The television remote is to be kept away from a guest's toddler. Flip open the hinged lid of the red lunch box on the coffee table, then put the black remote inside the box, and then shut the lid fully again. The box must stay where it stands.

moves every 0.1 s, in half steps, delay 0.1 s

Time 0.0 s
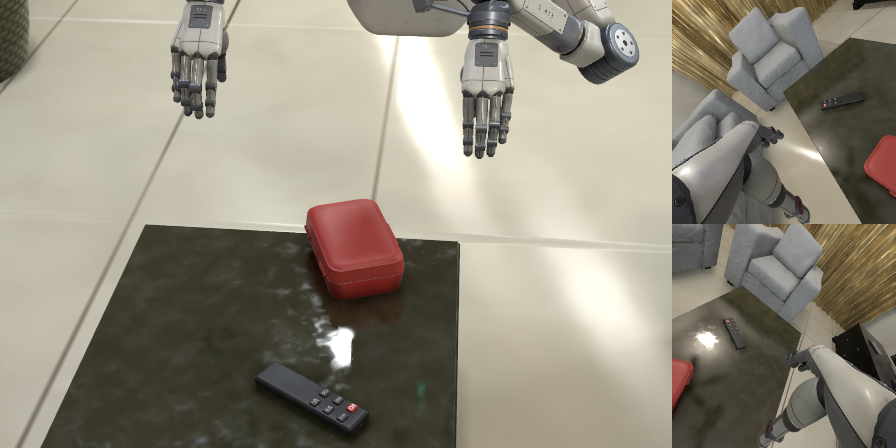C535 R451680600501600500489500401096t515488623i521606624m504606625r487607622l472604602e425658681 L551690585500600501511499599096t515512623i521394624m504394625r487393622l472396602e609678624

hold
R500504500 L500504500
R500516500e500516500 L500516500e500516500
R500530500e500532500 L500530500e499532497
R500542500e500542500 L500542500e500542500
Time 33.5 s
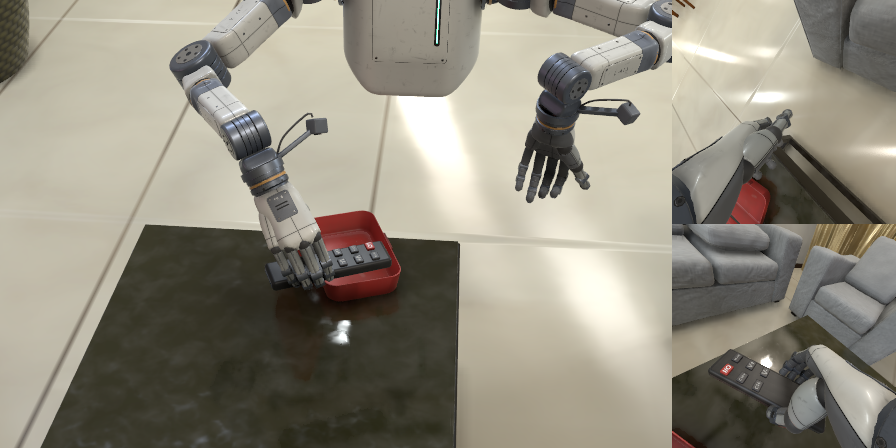C535 R492724549526595516539505408046t516516624i521577625m504577625r487576621l472576609e441683624 L581721579475589461470455416000t564404580i523420605m505416611r489438621l468446608e632666619

R514486543504462502500
R515486544502462501500t498532491r501495499l500498500
R516488542502462501500
R514492541504462502500
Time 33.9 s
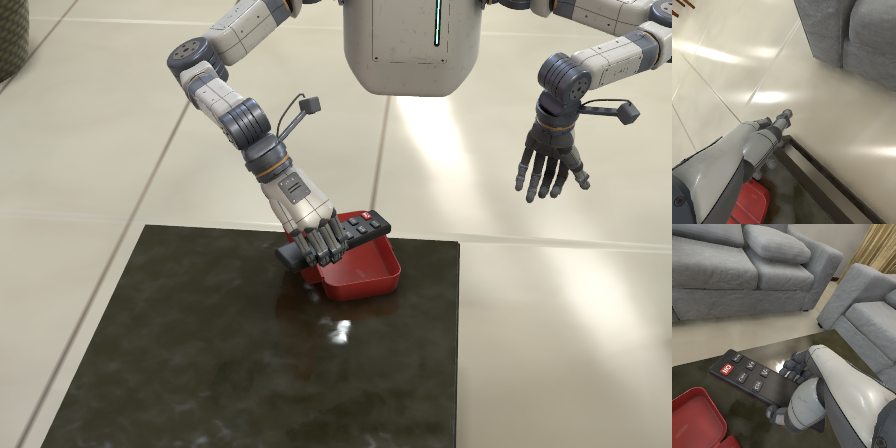C535 R495721560518595525566507425046t516516624i521577625m504577625r487576621l472576609e440682624 L581721579475589461470455416000t564404580i523420605m505416611r489438621l468446608e632666619

R515494544504462502500
R515496544502462501500
R515500544502462501500
R515502544504462502500
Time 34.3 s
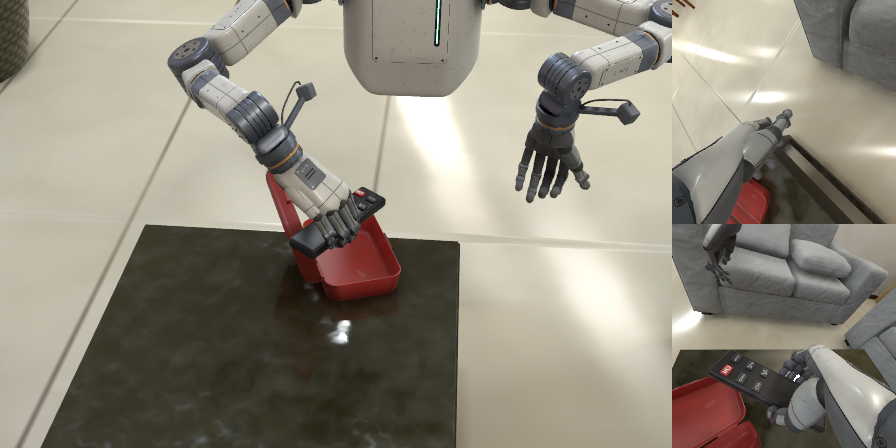C535 R497720568510595530583509444046t515516624i521577625m504577625r487576621l472576609e441682624 L581721579475589461470455416000t564404580i523420605m505416611r489438621l468446608e632666619

R515504544504462502500
R514506543501462503500
R514510541501462503500
R514512541501462503500
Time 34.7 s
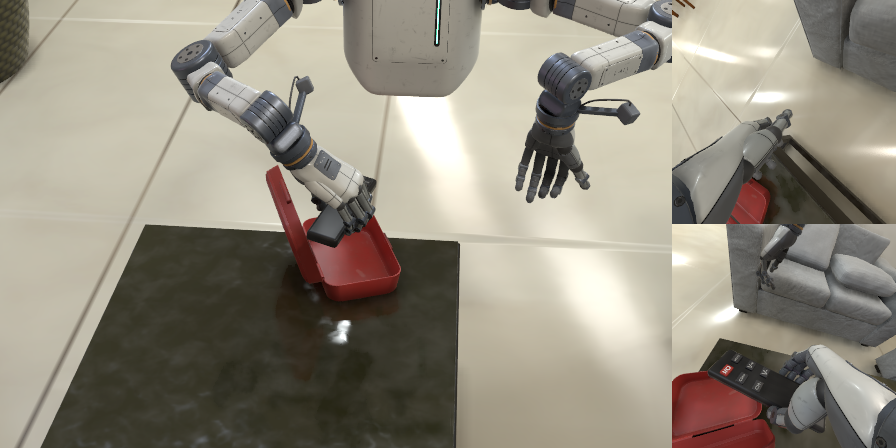C535 R500721578499595532595511470046t515516624i521577625m504577625r487576621l472576609e442683623 L581721579475589461470455416000t564404580i523420605m505416611r489438621l468446608e632666619

R514514541501464503500
R513516539501464503500
R514518537501462503500
R513520539501462503500e513502490
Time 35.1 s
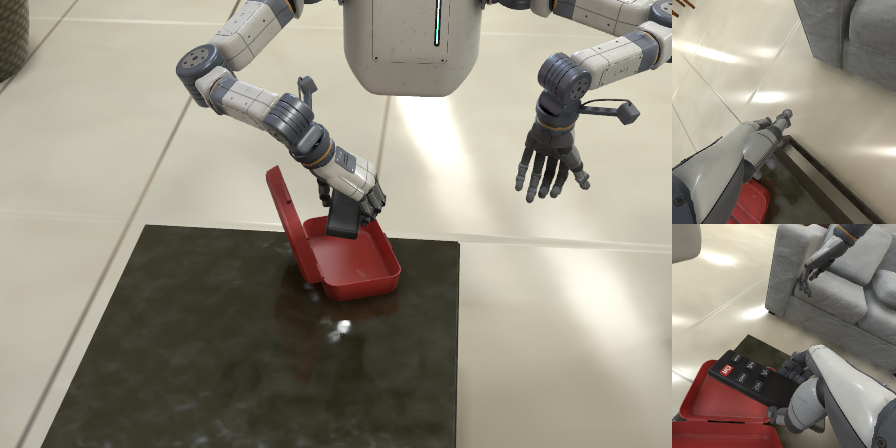C535 R503724588487594530599513502046t515516624i521577625m504577625r487576621l472576609e446685621 L581721579475589461470455416000t564404580i523420605m505416611r489438621l468446608e632666619

R513526539501462503500
R513534541501464503500
R516558549502476501500
R515576550
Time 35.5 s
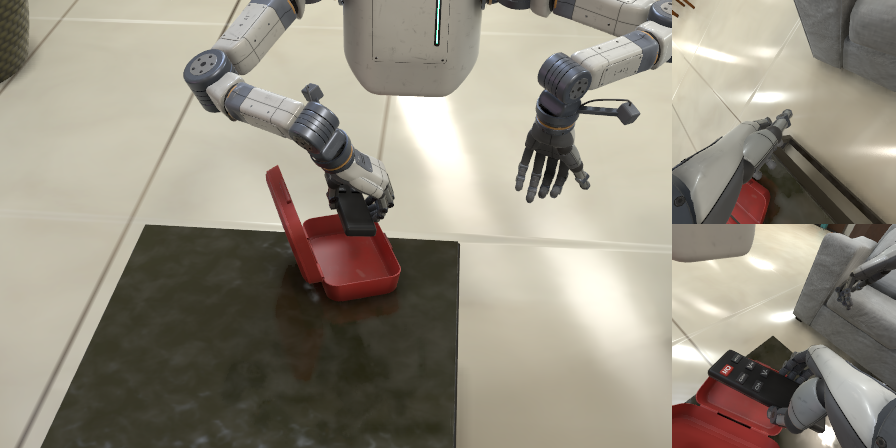C535 R505730595478594526595515526046t515516624i521577625m504577625r487576621l472576609e448687621 L581721579475589461470455416000t564404580i523420605m505416611r489438621l468446608e632666619

R510582537
R504570519
R503540508500500500500
R501514503
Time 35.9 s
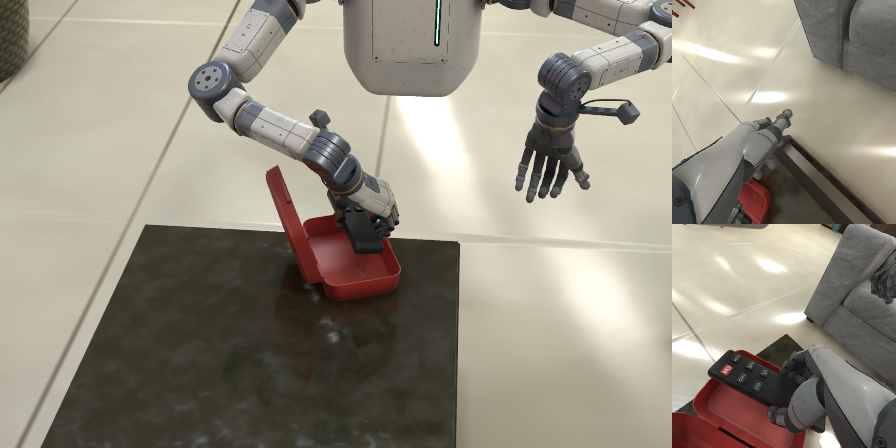C535 R507746603477594526594515529046t515516624i521577625m504577625r487576621l472576609e448694625 L581721579475589461470455416000t564404580i523420605m505416611r489438621l468446608e632666619

hold
hold
hold
hold
R497522503
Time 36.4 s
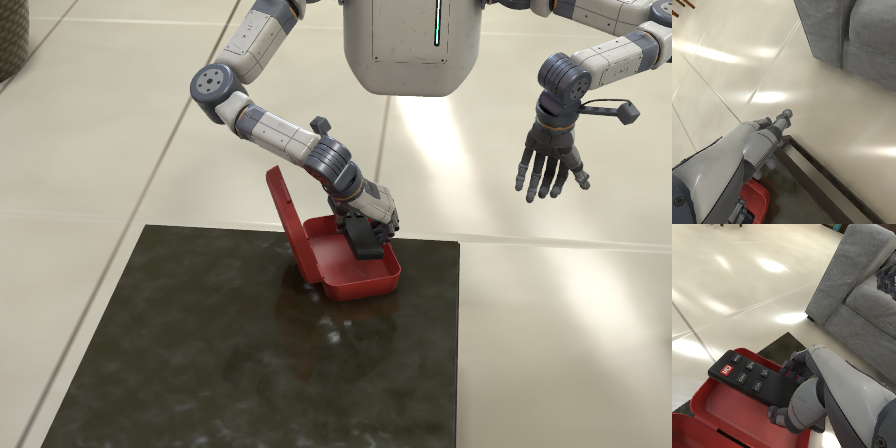C535 R507748603477594526594515530046t515516624i521577625m504577625r487576621l472576609e448695625 L581721579475589461470455416000t564404580i523420605m505416611r489438621l468446608e632666619

R496544505500498500500
R494556504
R493552501
R494548499
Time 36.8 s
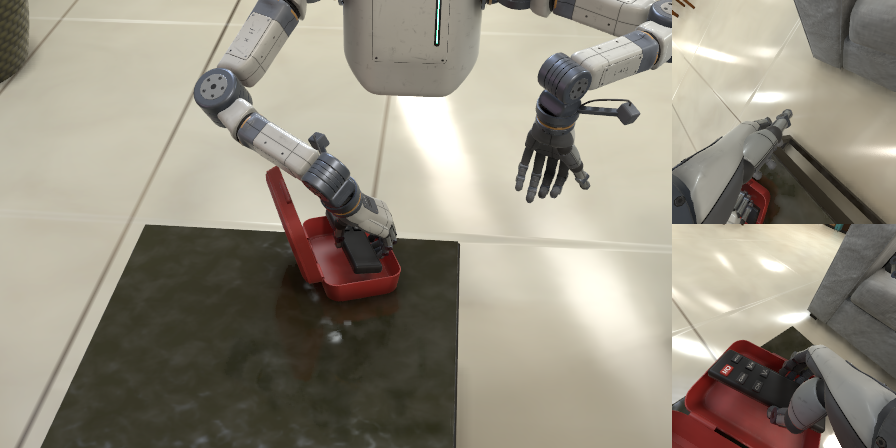C535 R506757604477594526594514530046t515516624i521577625m504577625r487576621l472576609e450697627 L581721579475589461470455416000t564404580i523420605m505416611r489438621l468446608e632666619

R496540498
R496532500
R496522500499500502500
R498512499
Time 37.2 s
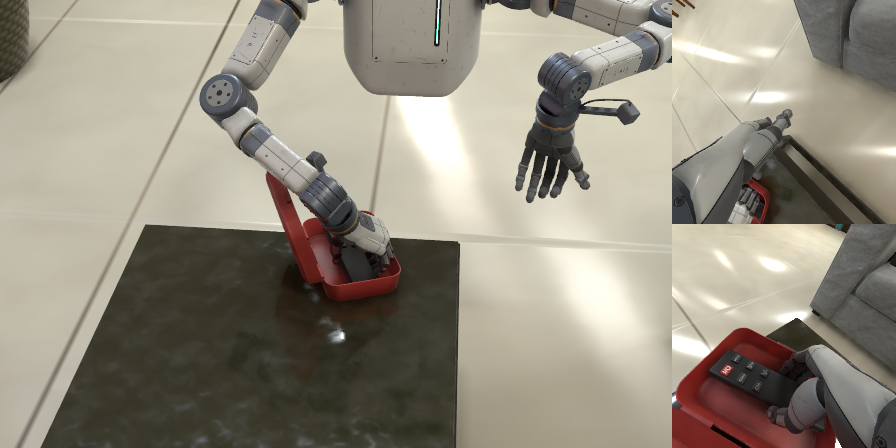C535 R505765604477594526594515530046t515516624i521577625m504577625r487576621l472576609e452700628 L581721579475589461470455416000t564404580i523420605m505416611r489438621l468446608e632666619

Rm501492499r500496500
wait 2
R499502502t499517497i500491499m500496499r500498500l500499500
R497498501t500501500i499500500m499500500r501500500l499500500
Rt500498500i500502500m500502500r500502500l500502500
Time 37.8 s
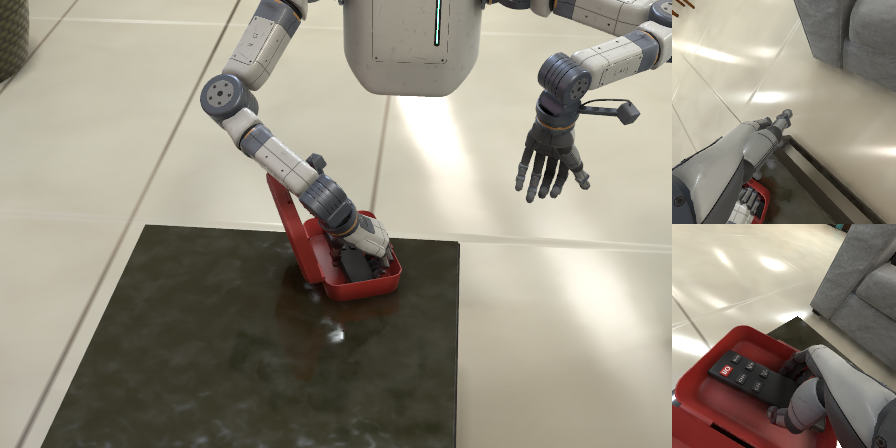C535 R505765603477594525594514530047t515515624i521577625m504577625r488576621l472576609e452701628 L581721579475589461470455416000t564404580i523420605m505416611r489438621l468446608e632666619

R500498500t500497500i500504500m500504500r500504500l500504500
Rt500492500i500509500m500510500r500509500l500512500
Rr500511500
Rt500496500i500504500m500508500r499508500
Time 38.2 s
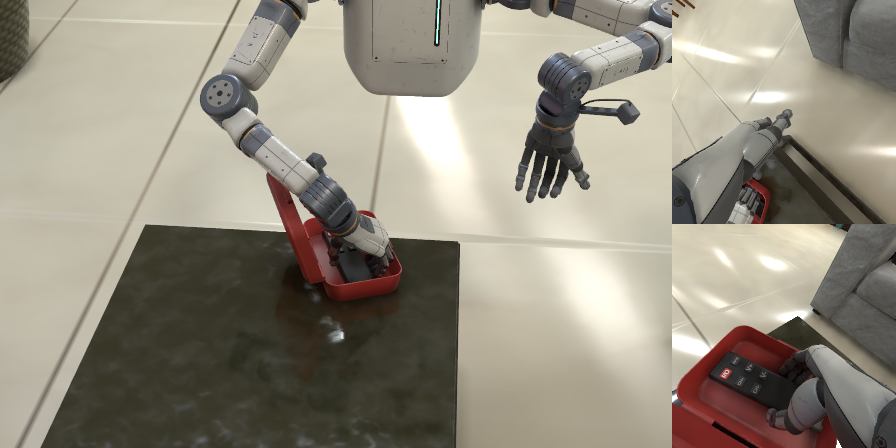C535 R505765603477594525594515530056t515511624i521582626m504581625r488580621l472582609e452700628 L581721579475589461470455416000t564404580i523420605m505416611r489438621l468446608e632666619

Rt500501500l501501500
Rm500501500r499503501
Rm500499500
Rm500497500
hold
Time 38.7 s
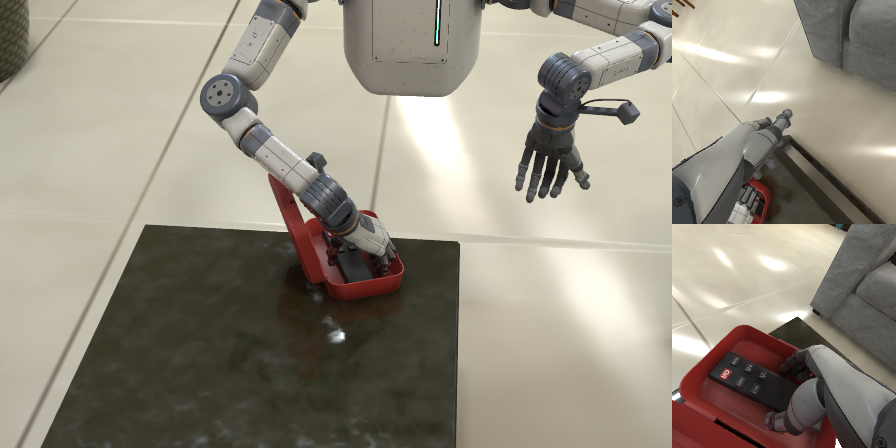C535 R505765603477594525594515530064t515508625i521586625m504588625r488587622l473588609e452700628 L581721579475589461470455416000t564404580i523420605m505416611r489438621l468446608e632666619

hold
hold
R499488502r499501500
R500468500
R499442497500500500500r500499500e482474492
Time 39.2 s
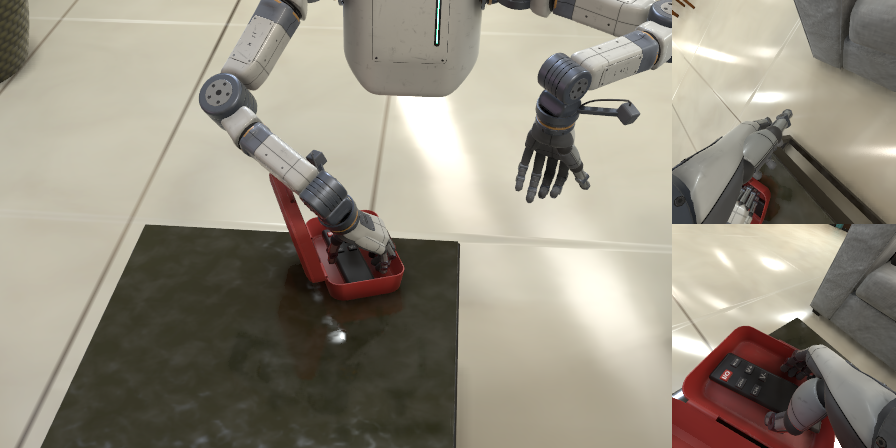C535 R505763604477594526594515530063t515508625i521586625m504586625r487588622l473588609e451700628 L581721579475589461470455416000t564404580i523420605m505416611r489438621l468446608e632666619

R499424497498500499500r500498500
R496408500496500498500
R493398501495500498500
R485392500493502497500
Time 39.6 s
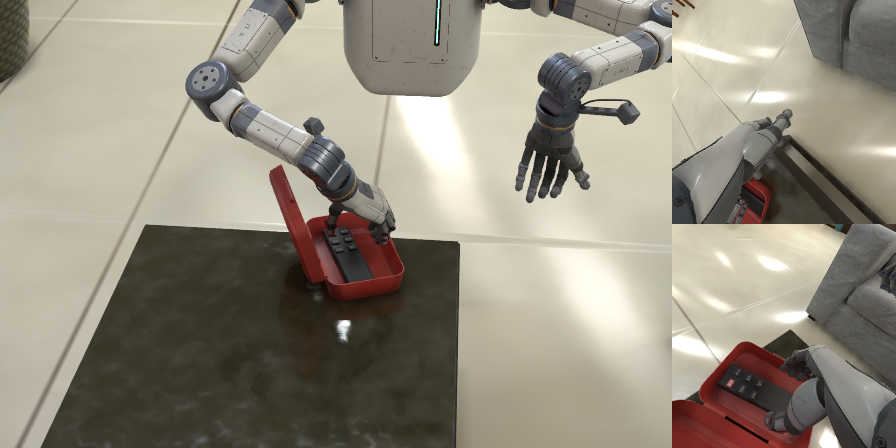C535 R504745604478595523594515530063t515508625i521586626m504586625r487586622l473588609e446694627 L581721579475589461470455416000t564404580i523420605m505416611r489438621l468446608e632666619

R474396499493502497500
R460400497491500496500
R447410496491500496500
R427426496488500497500
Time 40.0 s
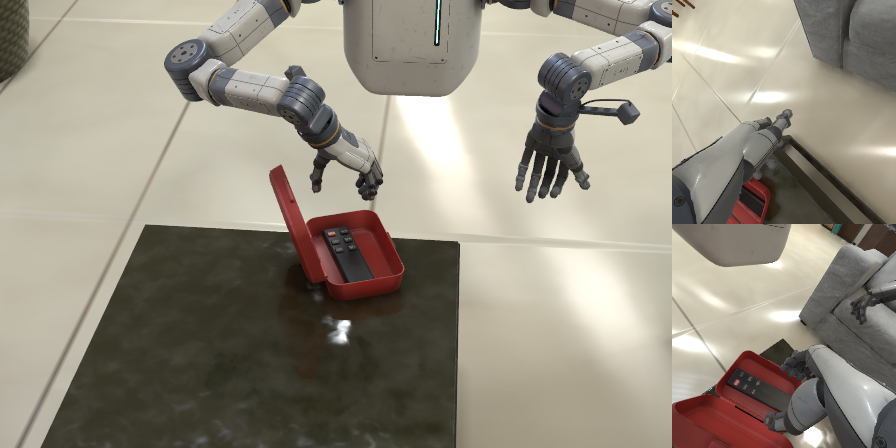C535 R498723603480597516595515529063t515508625i521586625m504586625r487586622l473588609e438685629 L581721579475589461470455416000t564404580i523420605m505416611r489438621l468446608e632666619

R414448497485500495500
R408488496481500494500
R411528498481500494500
R443560501485500495500e471490561
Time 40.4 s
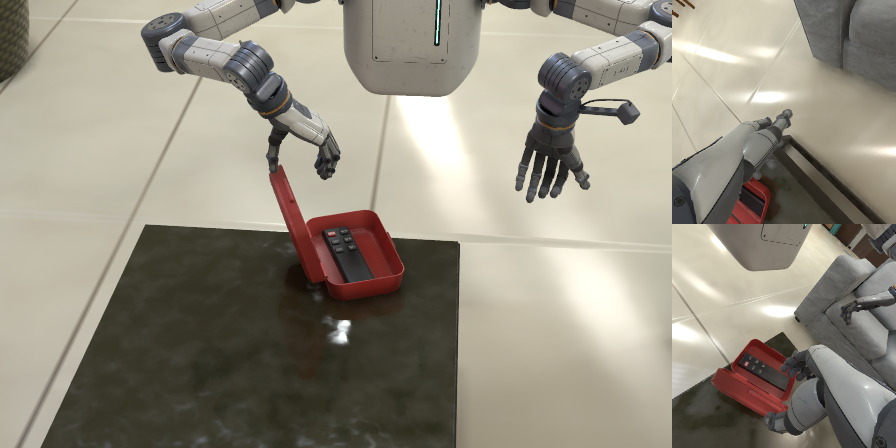C535 R480716602485599504595514526063t515508625i521586626m504586625r487586622l473588609e427677640 L581721579475589461470455416000t564404580i523420605m505416611r489438621l468446608e632666619

R477576503488500497500
R501568503494500499500
R509552504
R508526501
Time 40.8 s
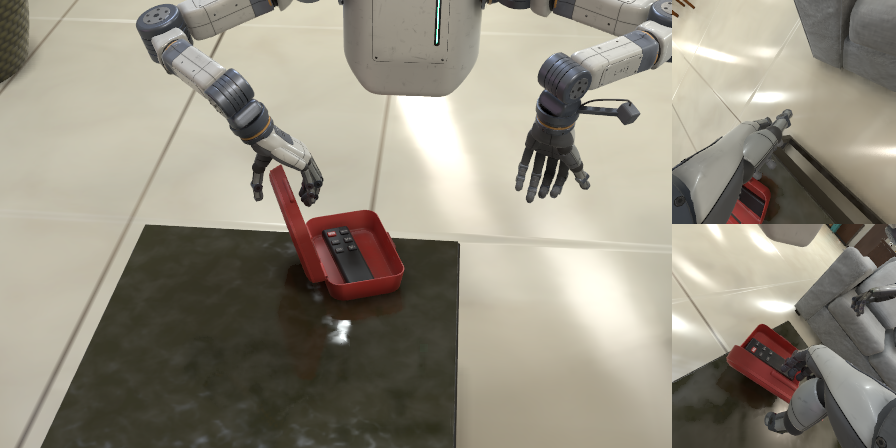C535 R475730602487599497596513525063t515508625i521586626m504586625r487586622l473588609e424678650 L581721579475589461470455416000t564404580i523420605m505416611r489438621l468446608e632666619

hold
hold
hold
R514508502499500502500
R530516502498500504500
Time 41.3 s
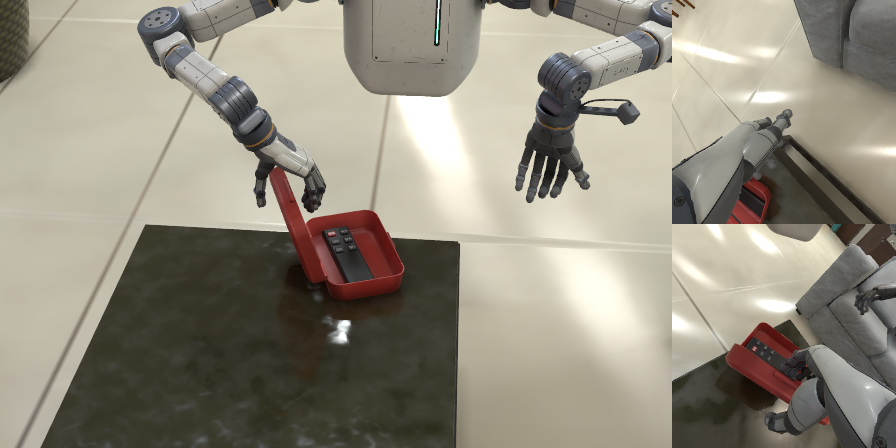C535 R476732602487599497596514525063t515508625i521586626m504586625r487586622l473588609e424679649 L581721579475589461470455416000t564404580i523420605m505416611r489438621l468446608e632666619

R540516504498500505500
R545512507498500510500
R550504511496500518500
R553496513495500522500
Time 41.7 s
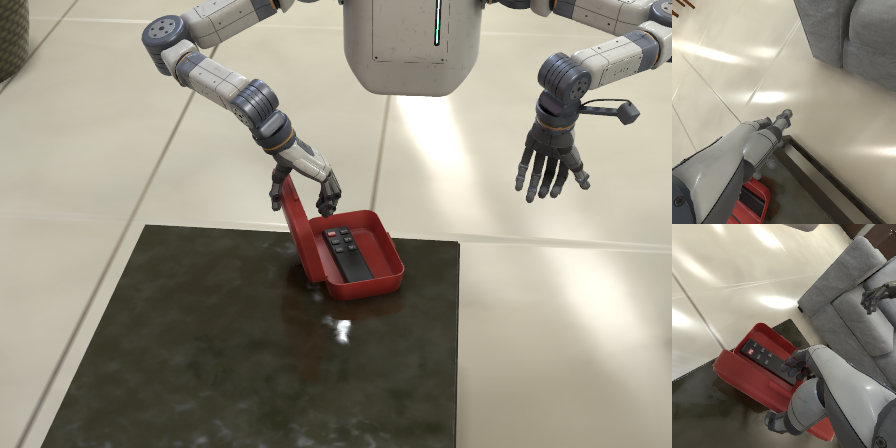C535 R483735603482598495595519525063t515508625i521586626m504586625r487586622l473588609e427682646 L581721579475589461470455416000t564404580i523420605m505416611r489438621l468446608e632666619

R553496513493500521500
R553500513492500523500
R554502517493500525500
R552506521493502525500
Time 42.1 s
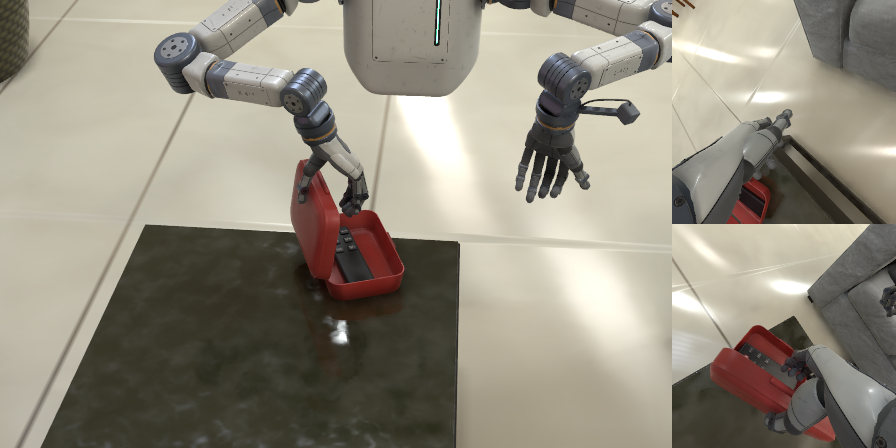C535 R494735606466593491590536524063t515508625i521586626m504586625r487586622l473588609e434687636 L581721579475589461470455416000t564404580i523420605m505416611r489438621l468446608e632666619

R547512523494502524500
R543516521494500524500
R538524517495500517500
R538534513497500512500
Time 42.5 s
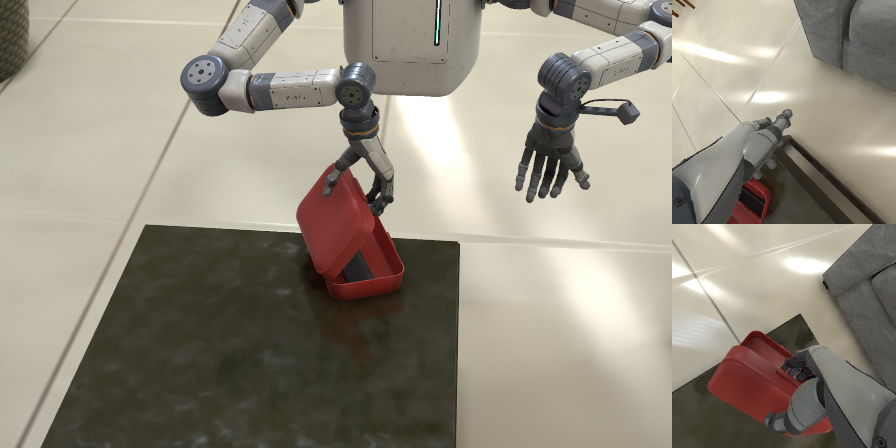C535 R503737610448585486582553521063t515508625i521586626m504586625r487586622l473588609e446692625 L581721579475589461469455416000t564404580i523420605m505416611r489438621l468446608e632666619

R535540511498500510500
R531540509498500510500
R531540509499500508500
R532536507498500505500
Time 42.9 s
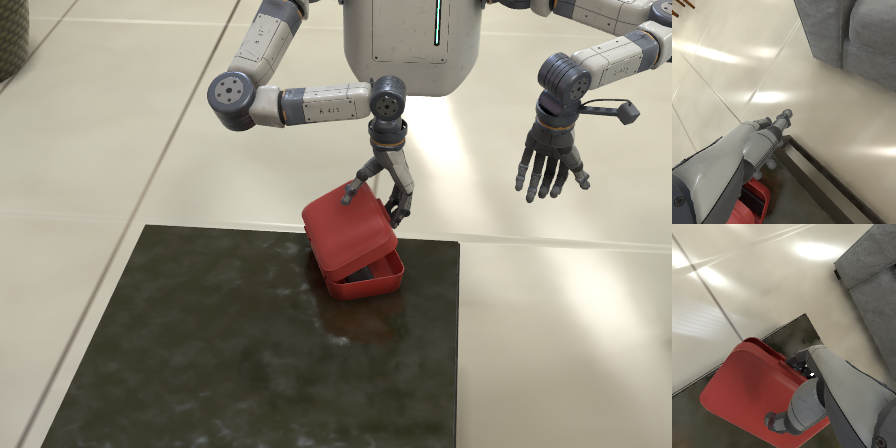C535 R511745612441579485577561520063t515508625i521586626m504586625r487586622l473588609e456697622 L581721579475589461469455416000t564404580i523420605m505416611r489438621l468446608e632666619

R537526505500500496500
R541518505505500485500
R542512503507498475500
R538510499507498470500
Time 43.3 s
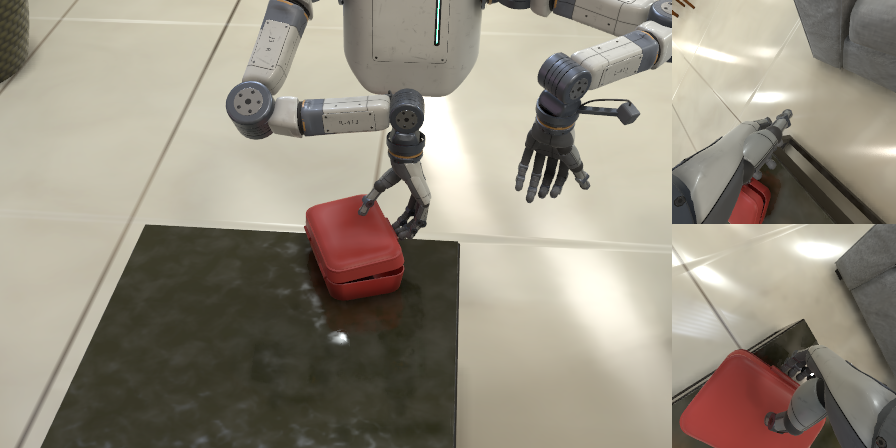C535 R519751614443581486578559520063t515508625i521586626m504586625r487586622l473588609e463701621 L581721579475589461469455416000t564404580i523420605m505416611r489438621l468446608e632666619

R522506499504500480500
hold
R500500500501500498500
hold
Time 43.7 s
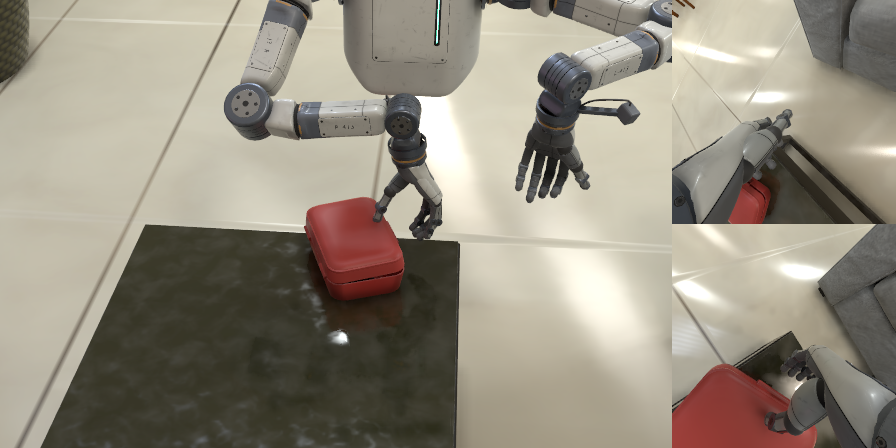C535 R525752614455588488585547522063t515508625i521586626m504586625r487586622l473588609e462702623 L581721579475589461470455416000t564404580i523420605m505416611r489438621l468446608e632666619

R500500500
R504508502500502500500
R507516503
R505518502
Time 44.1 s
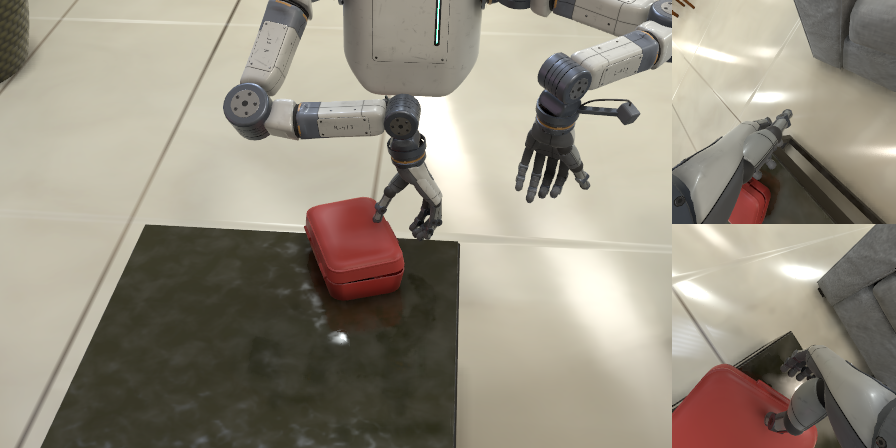C535 R525753614455589488586546522063t515508625i521586626m504586625r487586622l473588609e462703624 L581721579475589461470455416000t564404580i523420605m505416611r489438621l468446608e632666619

R502516501
R500518500
R498520499t500504500
R496524498
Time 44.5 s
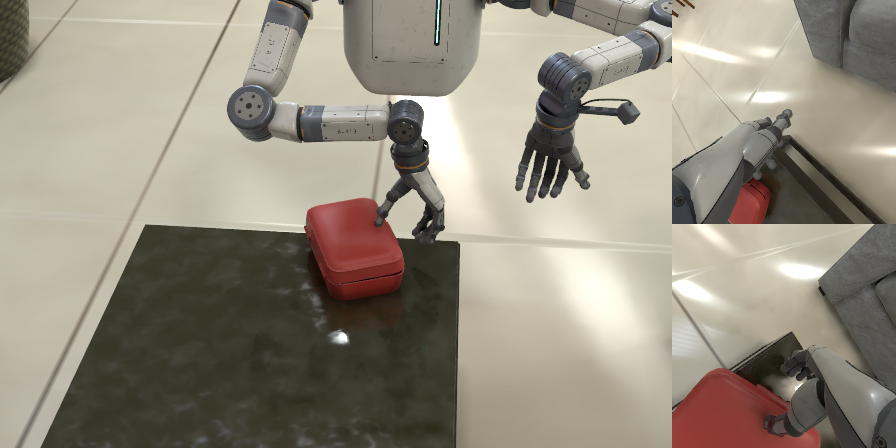C535 R526756614455588488586547521067t515503624i521586626m504586625r487586622l473588609e463704624 L581721579475589461470455416000t564404580i523420605m505416611r489438621l468446608e632666619

R494524499t500507501
R491522500t499509501
Rt499511501
Rt499513501
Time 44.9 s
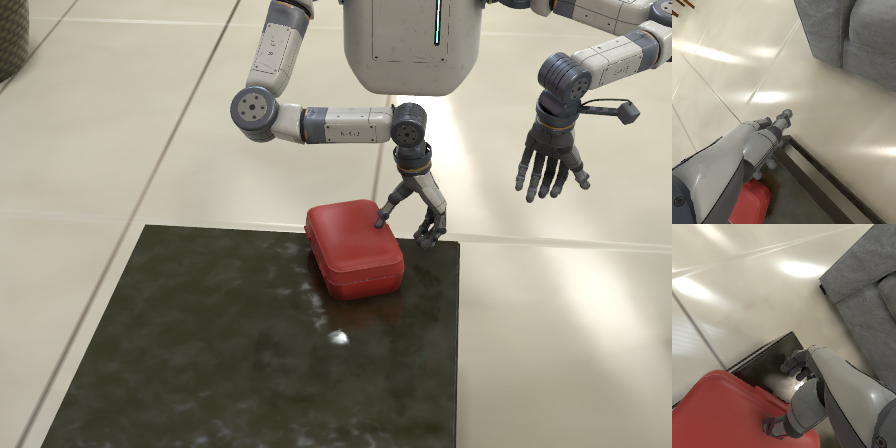C535 R527757614454588488585548521070t516501624i521586626m504586625r487586622l473588609e464704624 L581721579475589461470455416000t564404580i523420605m505416611r489438621l468446608e632666619

Rt499515501
R490514498t499507502i500508500m500508500r500508500l500507498
R490490498t499499502i500514500m500515500r500515500l499513495
R490458498502502495500t499497502i500513500m500514500
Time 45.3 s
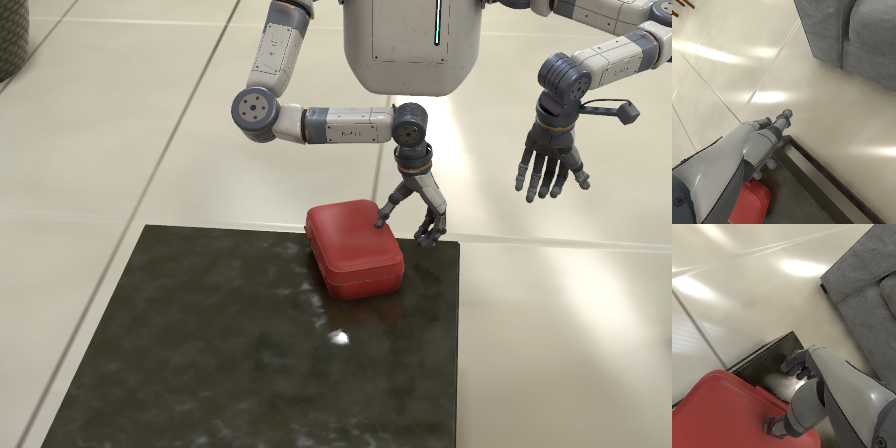C535 R527757614453587488585549521073t515502625i521590626m504590626r487591622l473592608e464704624 L581721579475589461470455416000t564404580i523420605m505416611r489438621l468446608e632666619

R487426494502510490500t500493500i500508500
R481408489504518486500t501493499
R460412482504522482500t501495499e439462504
R439424475504526482500t500496499
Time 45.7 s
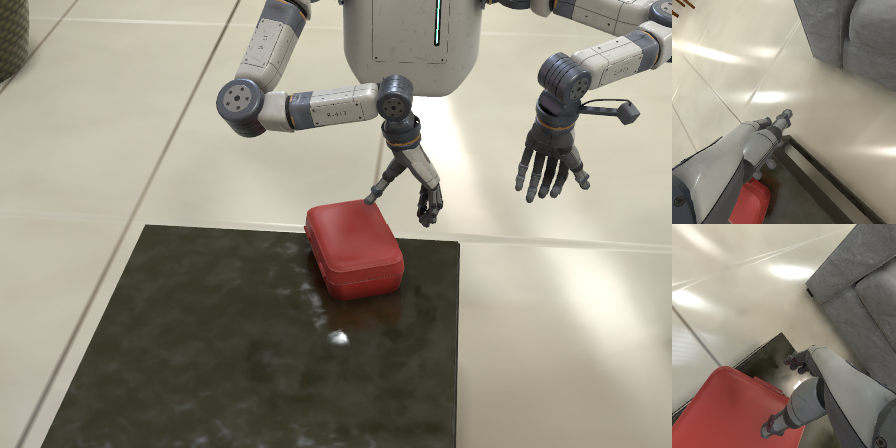C535 R523741613459591493590542514091t515495625i521602626m504601626r487601622l472601604e459700623 L581721579475589461470455416000t564404580i523420605m505416611r489438621l468446608e632666619

R422436468502528481500
R413444464501526483500
R409450464500524485500
R409456464499524487500
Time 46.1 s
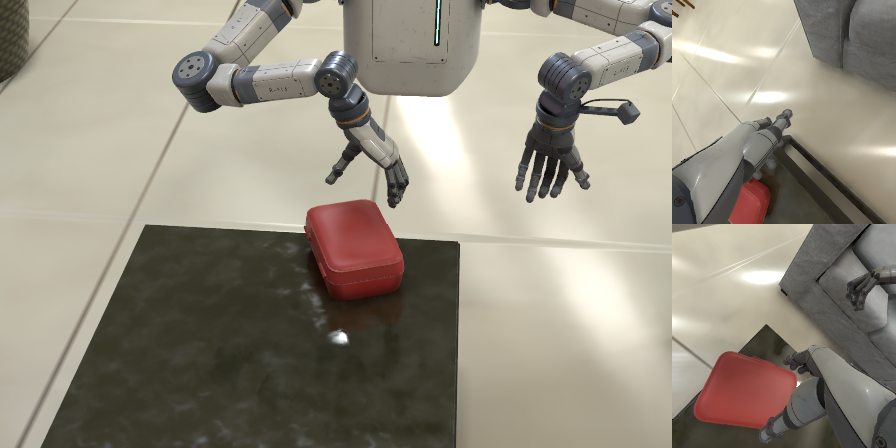C535 R506728606471596501596529496094t515492624i521602626m504601626r487601622l472601604e441691630 L581721579475589461470455416000t564404580i523420605m505416611r489438621l468446608e632666619

R406458465499524487500
R406456465498522486500
R418456468498520486500
R435462473499518488500
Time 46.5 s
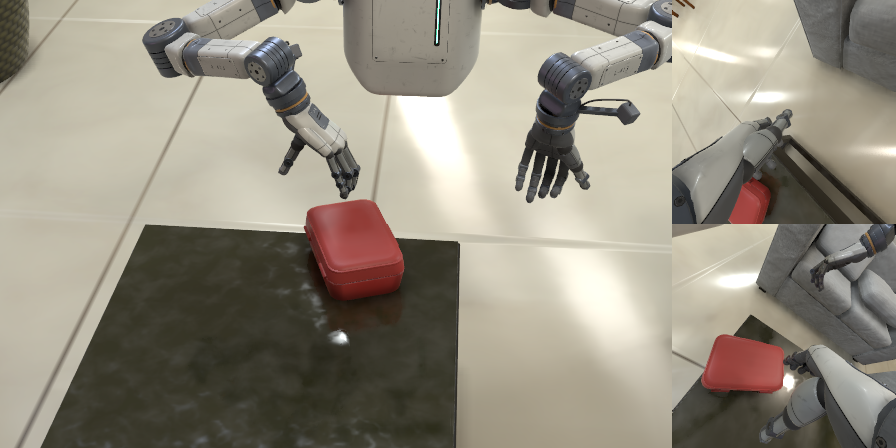C535 R487718599483598503596517480094t515492624i521602626m504601626r487601622l472601604e427682644 L581721579475589461470455416000t564404580i523420605m505416611r489438621l468446608e632666619

R461478485498512495500
hold
R500500500
hold
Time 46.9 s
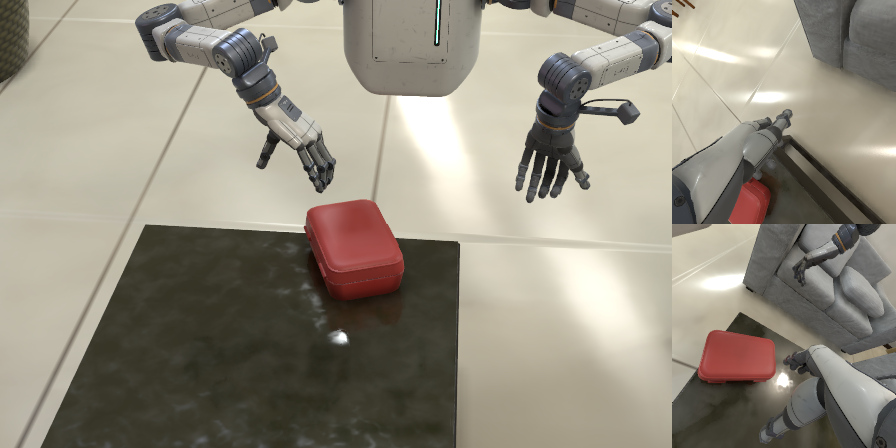C535 R481714597487599503595513473094t515492624i521602626m504601626r487601622l472601604e423677650 L581721579475589461470455416000t564404580i523420605m505416611r489438621l468446608e632666619

hold
Lt507509506i500498506m500499501
Lt512537524i499490516m500497504r500493502l500497501
Lt495568540i499477517m500487511r499480503l501488502
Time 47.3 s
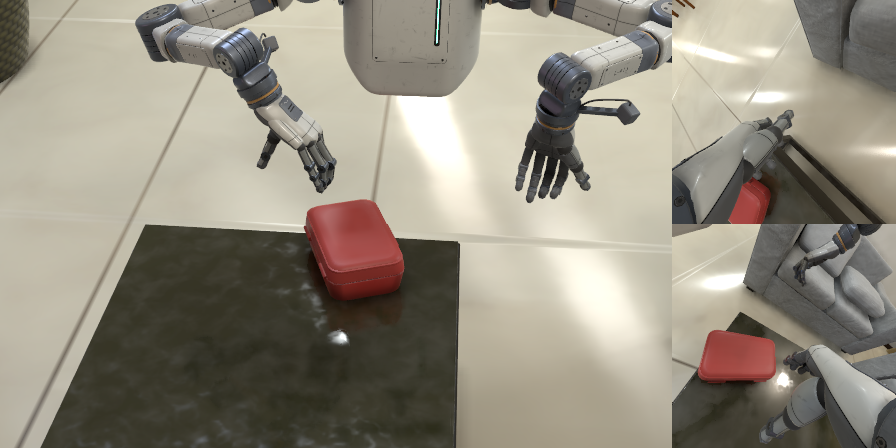C535 R481714597487599503595514473094t515492624i521602626m504601626r487601622l472601604e423677650 L581721579475589461470455416000t568409583i523418609m505415612r489437621l468446608e632666619

Lt457588538i498478511m499484511r499469501l501469502
Lt446572521i499490504m499484508r499469499l502462497
Lt458539505r499476498l504470494
Lt482520496i499500500m500496501r499486498l504483494
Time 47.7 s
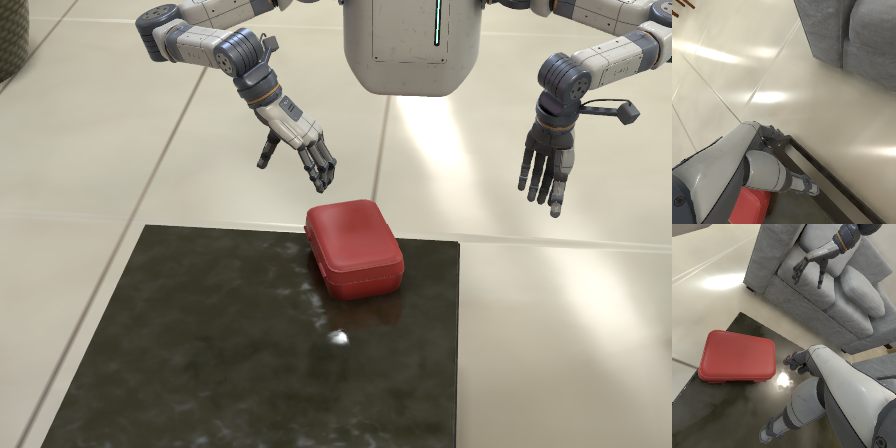C535 R481714597487599503595514473094t515492624i521602626m504601626r487601622l472601604e423677650 L581721579475589461469455416093t525504625i521395625m504395625r488400623l470408608e632666619

Lt491509498i500499500l502488495
Lt494505498
hold
hold
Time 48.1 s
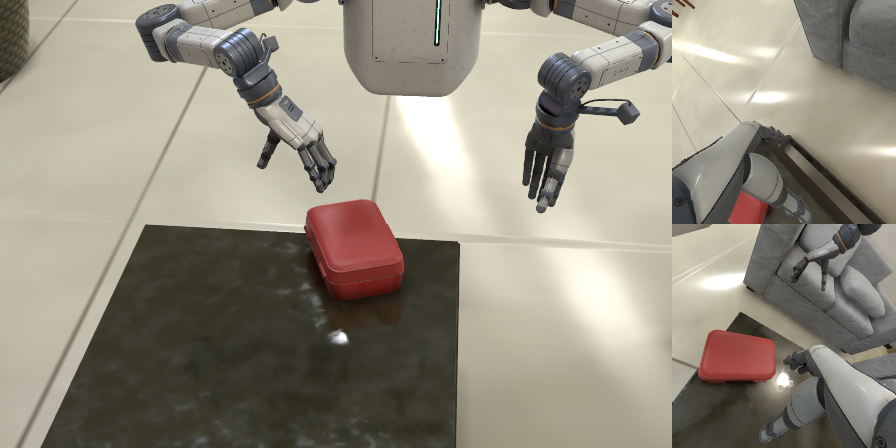C535 R481714597487599503595514473094t515492624i521602626m504601626r487601622l472601604e423677650 L581721579475589461469455416096t516513623i521395624m504394625r487394622l472397603e632666619

hold
hold
hold
hold
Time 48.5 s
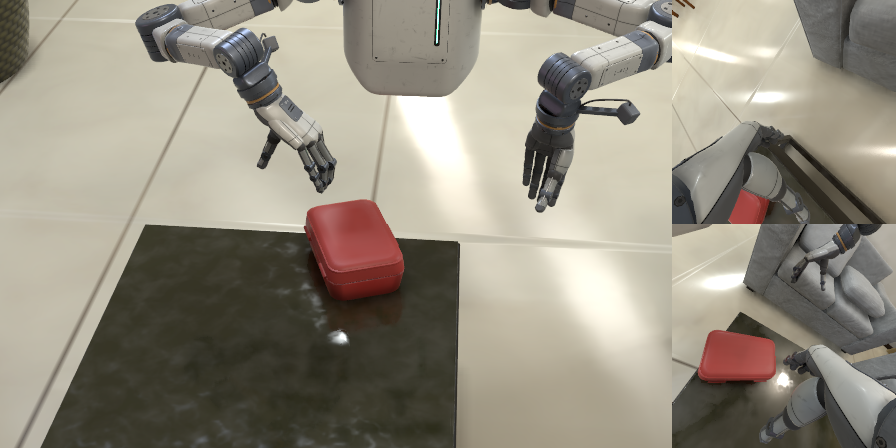C535 R481714597487599503595514473094t515492624i521602626m504601626r487601622l472601604e423677650 L581721579475589461469455416096t515512623i521395624m504394625r487394622l472397603e632666619

hold
hold
hold
hold
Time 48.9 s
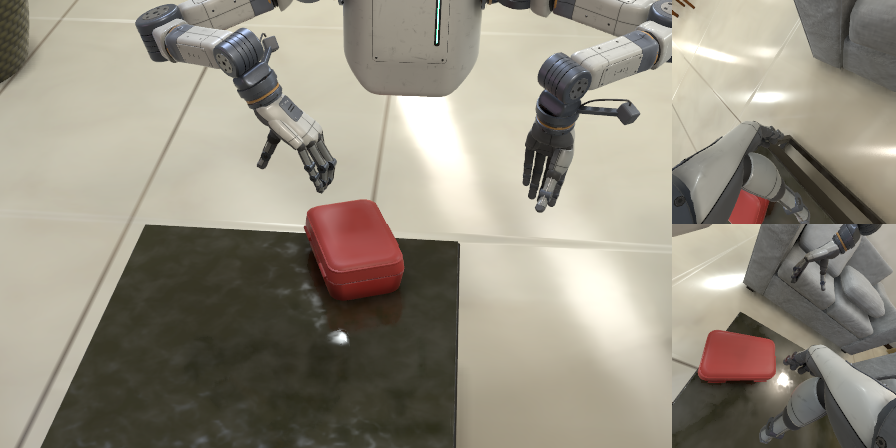C535 R481714597487599503595514473094t515492624i521602626m504601626r487601622l472601604e423677650 L581721579475589461470455416096t515512622i521395624m504394625r487394622l472397603e632666619

done
